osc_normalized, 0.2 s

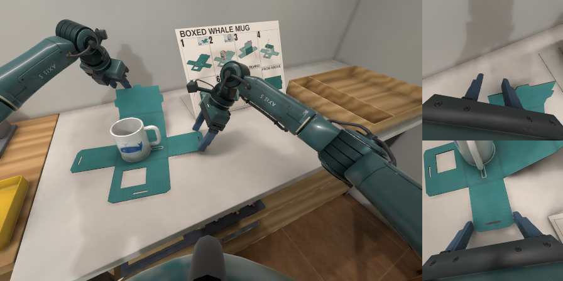R 533 30 22, -11 47 -88, 98 22 0, 88. L 699 301 112, 57 1 -82, -18 -97 -14, 41. Base. Camera 113 -1 381, 74 -1 -67, -1 -100 0

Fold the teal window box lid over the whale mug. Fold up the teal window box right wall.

[0.000, 0.000, 0.000, 0.000, 0.000, 0.000, -0.39, -0.096, -0.018, 0.112, 0.000, 0.000, 0.000, 0.24, 0.000, 0.000, 0.000]
